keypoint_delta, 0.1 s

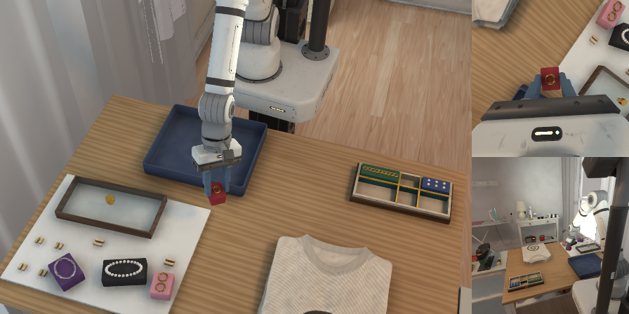R -46 1127 889, -2 96 -29, -92 -13 -38, 37. Base. Camera 1248, 0 75 66, 100 0 0

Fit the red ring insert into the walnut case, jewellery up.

R564500513499500503515501497 B500500500
